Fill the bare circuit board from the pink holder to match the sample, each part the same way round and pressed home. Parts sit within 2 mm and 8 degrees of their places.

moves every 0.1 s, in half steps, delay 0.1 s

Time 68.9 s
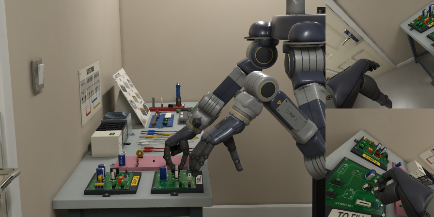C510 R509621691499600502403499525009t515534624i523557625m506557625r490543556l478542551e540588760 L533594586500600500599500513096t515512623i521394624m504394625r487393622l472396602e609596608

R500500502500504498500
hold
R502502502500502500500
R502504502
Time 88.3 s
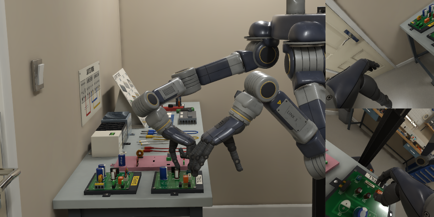C510 R515616682501600501600499497024t515528625i524566626m506566625r490540566l479540559e522556742 L533594586500600500599500513096t515512623i521394624m504394625r487393622l472396602e609596608

R487492604l500499501e499502594
R487498606e508506590
R487500606e512502586
R485500606500502500500e516496584
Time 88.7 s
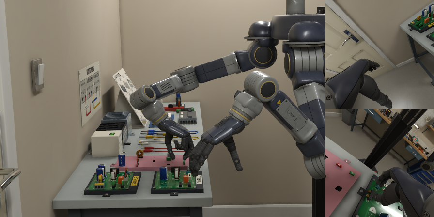C510 R511615708500600501600500497024t515528625i523567626m506566625r490540566l479539560e522557768 L533594586500600500599500513096t515512623i521394624m504394625r487393622l472396602e609596608

R485498604e516480580
R485498604e518474574
R485502606500500500500e520472568
R487502604e522470562
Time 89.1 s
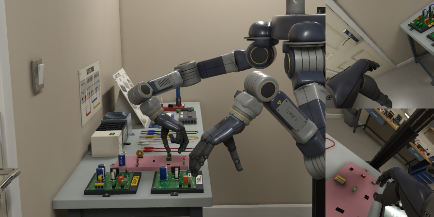C510 R508615728500600500600500496024t515528625i523567626m506566625r490540566l479539560e525553782 L533594586500600500599500513096t515512623i521394624m504394625r487393622l472396602e609596608

R487504596500500500500e522476552
R490510586e522488542
R492518572
R494524552
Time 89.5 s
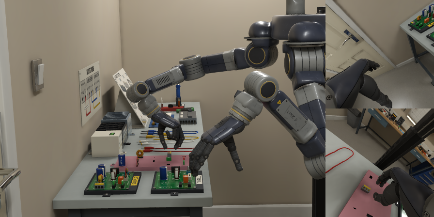C510 R505617750500600500600500496024t515528625i523567626m506566625r490540566l479539560e531549797 L533594586500600500599500513096t515512623i521394624m504394625r487393622l472396602e609596608

R498530526
R500528506
R500522500
R502514500
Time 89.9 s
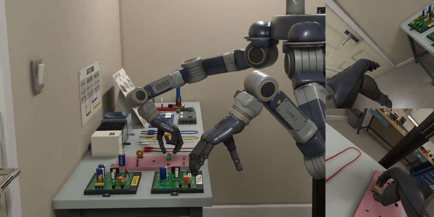C510 R504623753500600500600500496024t515528625i523567626m506566625r490540566l479539560e532551797 L533594586500600500599500513096t515512623i521394624m504394625r487393622l472396602e609596608

R502506500
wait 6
R502500500
hold
hold
Rt500503500i500497500m500497500
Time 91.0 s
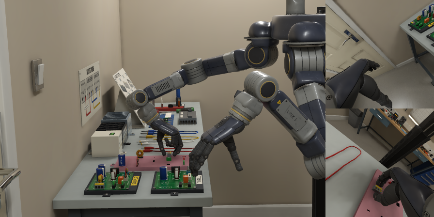C510 R504624753500600500600500496024t515528625i523567626m506566625r490540566l479539560e532552796 L533594586500600500599500513096t515512623i521394624m504394625r487393622l472396602e609596608

R500498500t500506500i500494500m500495500
Rm500495500
Rt500505500i500494500m500495500
Rt500505500i500494500m500495500
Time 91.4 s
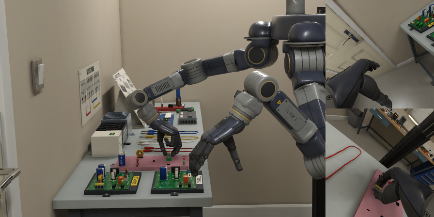C510 R504624753500600500600500496013t515533625i523561626m506561626r490540566l479539560e532552796 L533594586500600500599500513096t515512623i521394624m504394625r487393622l472396602e609596608

Rt500501500i500496500m500497500
Rt500506498i500497499m500498499l500500499
Rt501511496i499496497m499496497r500500497l500500498
R502498500t501515495i499494497m499494497l501500497
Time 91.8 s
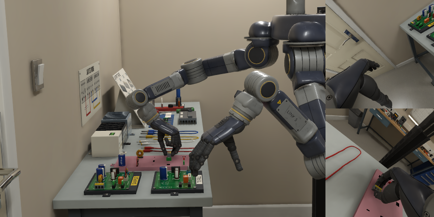C510 R504624753500600500600500496011t515534625i524559626m507559626r490540566l479539559e532552796 L533594586500600500599500513096t515512623i521394624m504394625r487393622l472396602e609596608

R502494500r500500497l501501497
R502488500i499493498r500500497
R502486500r500500497l501500498
R502484502m500493497r500500497l500500498
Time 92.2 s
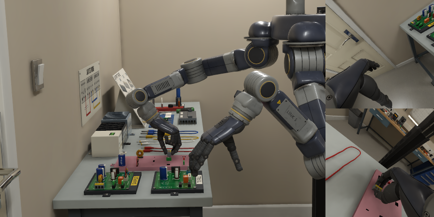C510 R504623753500600500600500496010t515535624i524559625m506559625r490540562l479540556e532552796 L533594586500600500599500513096t515512623i521394624m504394625r487393622l472396602e609596608

R502482502e498486502
R502484500r500501497l500500498
R502488500
Rl500501498
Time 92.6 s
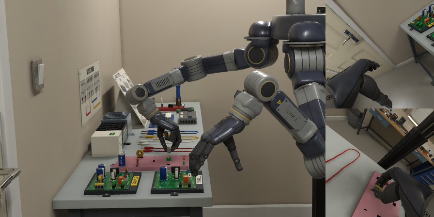C510 R504619753500600500600500496009t515535624i524559625m506559625r491541558l479540553e532550797 L533594586500600500599500513096t515512623i521394624m504394625r487393622l472396602e609596608

Rr499501498
R502498500
hold
Rr500502499l500501499
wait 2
R502480500500502500500
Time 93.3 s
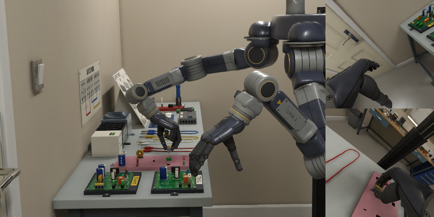C510 R504619753500600500600500496009t515535624i524559625m506559625r490543556l478542551e532549797 L533594586500600500599500513096t515512623i521394624m504394625r487393622l472396602e609596608

R502462494500504500500
R500458476500512500500e492468496
R500464454500522500500e486464488
R498472438500530500500e488484484
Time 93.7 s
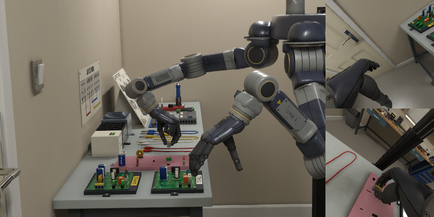C510 R504612750500600500600500491009t515535624i524559625m506559625r490543556l478542551e531546797 L533594586500600500599500513096t515512623i521394624m504394625r487393622l472396602e609596608

R498482432498534500500e488502482
R498488428498536500500e490508482
R500492428500536500500e490510480
R500494428500536500500e490508480
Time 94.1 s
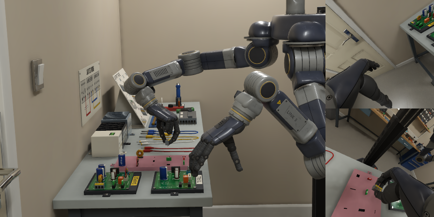C510 R503608735500600500594500466009t515535624i524559625m506559625r490543556l478542551e528544793 L533594586500600500599500513096t515512623i521394624m504394625r487393622l472396602e609596608

R498496428498538500500e492516482
R500498426498536500500
R500500428500536500500
R498500428500536502500
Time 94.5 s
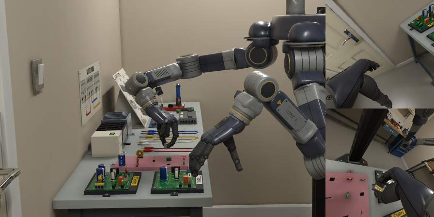C510 R502607719501600500581499441009t515535624i524559625m506559625r490543556l478542551e526547789 L533594586500600500599500513096t515512623i521394624m504394625r487393622l472396602e609596608

R498498428498536502500
R500498428498536500500e490504476
R500500430498536500500e490496478
R498500430500536502500e490496476
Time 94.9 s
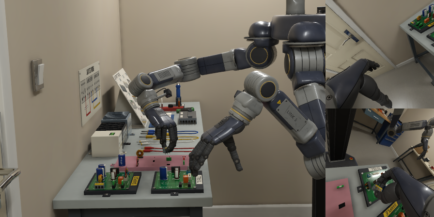C510 R502607702501600500562499421009t515535624i524559625m506559625r490543556l478542551e524549784 L533594586500600500599500513096t515512623i521394624m504394625r487393622l472396602e609596608

R498500428500536502500e490500472
R498500428498536500500e488496468
R500502428498536500500e488492466
R498504430498538502500e488492464
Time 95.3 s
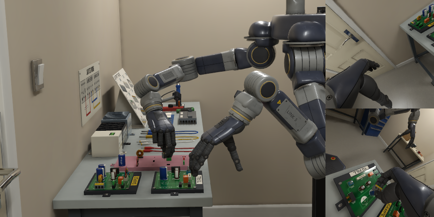C510 R501608686501600500537499407009t515535624i524559625m506559625r490543556l478542551e522548777 L533594586500600500599500513096t515512623i521394624m504394625r487393622l472396602e609596608

R498508430498536502500e488490458
R500512434500534500500
R500518438500532500500
R500530450498526500500t502513496i498492498
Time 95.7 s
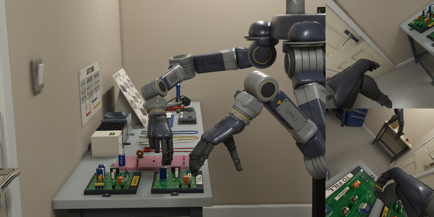C510 R501610668501600500508500400009t515535624i524559625m506559625r490543556l478542551e519545765 L533594586500600500599500513096t515512623i521394624m504394625r487393622l472396602e609596608

R500540464498520502500
R500540484500512502500e500512478
R500532496e500512484
R502524500
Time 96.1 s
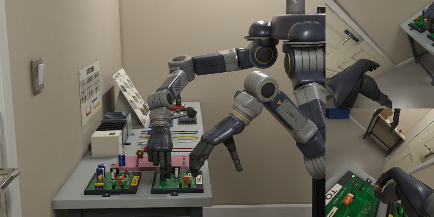C510 R500618661500600499495499400009t515535624i523559626m506559625r490543556l478542551e518547760 L533594586500600500599500513096t515512623i521394624m504394625r487393622l472396602e609596608

R502518502
hold
hold
hold
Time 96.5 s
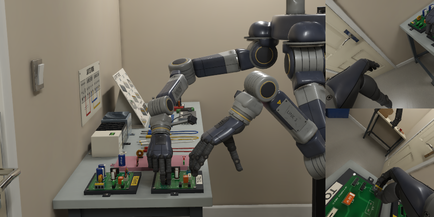C510 R500622660500600499495499400009t515535625i523559626m506559625r490543556l478542551e519549759 L533594586500600500599500513096t515512623i521394624m504394625r487393622l472396602e609596608

hold
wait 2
R502500504498498498500
R502500504498498496500
R500500504500498496500
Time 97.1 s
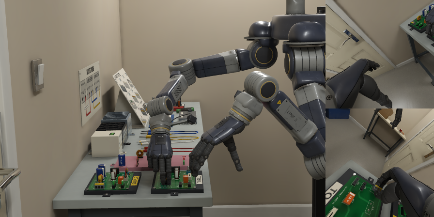C510 R500622661501600499496499400009t515535625i523559626m506559625r490543556l478542551e519550759 L533594586500600500599500513096t515512623i521394624m504394625r487393622l472396602e609596608

R500500504500498496500
R502500502
R502502502
R502502502
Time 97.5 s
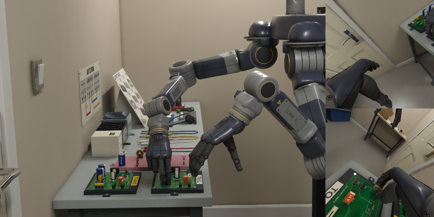C510 R500622661503600499497499400009t515535625i523559626m506559625r490543556l478542551e519551759 L533594586500600500599500513096t515512623i521394624m504394625r487393622l472396602e609596608

R502504502
R502506502
R502506502
R502506504
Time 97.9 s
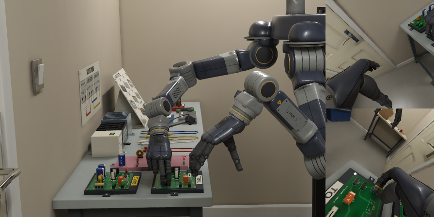C510 R500623661503600498497499400009t515535625i523559626m506559625r490543556l478542551e519552759 L533594586500600500599500513096t515512623i521394624m504394625r487393622l472396602e609596608

hold
hold
hold
hold
R502508502t502522492i499489495m499491496r500500501l500500501
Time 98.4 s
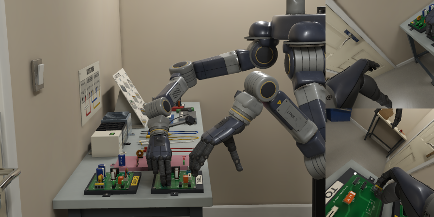C510 R500623661503600498497498400009t515535625i523559626m506559625r490543556l478542551e519552759 L533594586500600500599500513096t515512623i521394624m504394625r487393622l472396602e609596608

R502512502t504532485i498483492m499486492
R502516504t504533484m499485492
R502522504m499486493l501500500
R502526504r500500499l501500499
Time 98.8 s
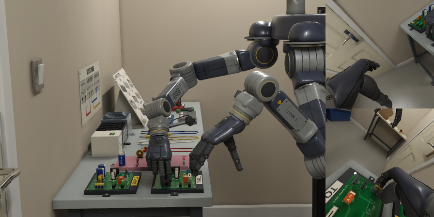C510 R500624661503600498497498400008t516535624i525558625m506558624r490543557l478542552e520553759 L533594586500600500599500513096t515512623i521394624m504394625r487393622l472396602e609596608

R504526504
R504526504
R504530506
hold
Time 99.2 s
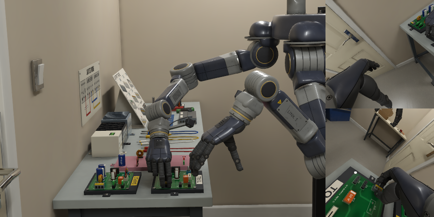C510 R500625661503600497496498400008t516535624i525558625m506558624r490543556l478542551e520554759 L533594586500600500599500513096t515512623i521394624m504394625r487393622l472396602e609596608

hold
R504522504
R504516506e498498494
R504508504e498496496
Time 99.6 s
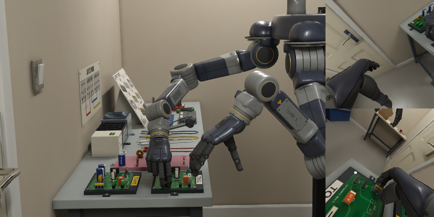C510 R500625661503600498496498400008t516535624i525558625m506558624r490543556l478542551e520554759 L533594586500600500599500513096t515512623i521394624m504394625r487393622l472396602e609596608

R504504504
R504502504
hold
hold
hold
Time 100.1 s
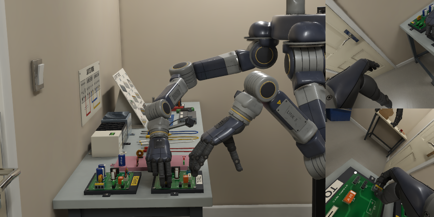C510 R500625661503600498497499400008t516535624i525558625m506558624r490543556l478542551e520553759 L533594586500600500599500513096t515512623i521394624m504394625r487393622l472396602e609596608

hold
Rt501517494i497492497m500492497
Rt500499500i500499500m500499500
R502502504t500499500i501501500m500501500
Rt500498500i501502500m500503500
Rt500497500i500503500m500504500
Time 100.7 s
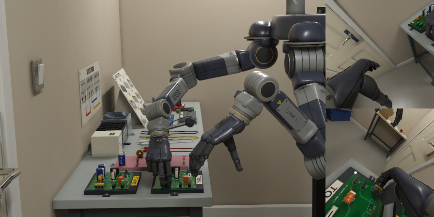C510 R500625661503600498497499400012t516533624i526560625m506560625r490543556l478542551e520553759 L533594586500600500599500513096t515512623i521394624m504394625r487393622l472396602e609596608

Rt500497500i500503500
Ri500503500
Rt500498500i500501500r500500501l500500501
Rt500499500i499501500r500498504l500499504
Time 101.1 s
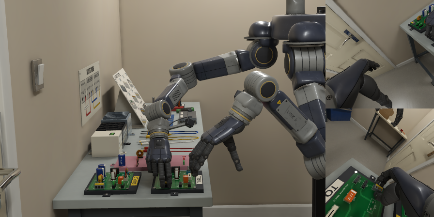C510 R500625661503600499497499400019t515530624i526564625m506563625r490543556l478542551e520553759 L533594586500600500599500513096t515512623i521394624m504394625r487393622l472396602e609596608

R502496500m500501500r500499503l500499503
R502488502i499500500r500498506l501498505
R502474502i499500500l500500503
R502458510r500500504l500500503
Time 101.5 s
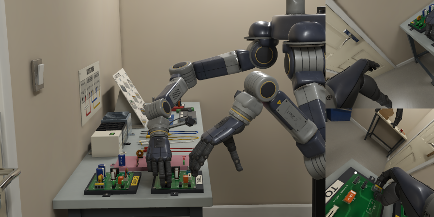C510 R500622661503600499497499400020t515529624i524564625m506564625r490540562l478540556e519552759 L533594586500600500599500513096t515512623i521394624m504394625r487393622l472396602e609596608

R504446522r500500502l500500502e496468526
R504446546r500500502e498462544
R506460578r500500502
R505474600500500500500l500500501
